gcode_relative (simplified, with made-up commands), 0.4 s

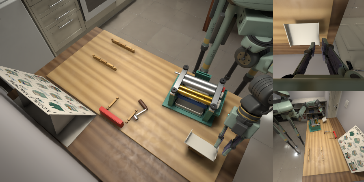R 706 -152 146, 42 -19 -89, 45 89 2, 20. Base. Camera 949 -389 795, -53 -14 -83, -21 98 -3

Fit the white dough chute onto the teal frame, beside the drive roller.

G91 G1 X4.3 Y1.6 Z-4.4 A-0.8 B-0.2 C1.1 S19.9
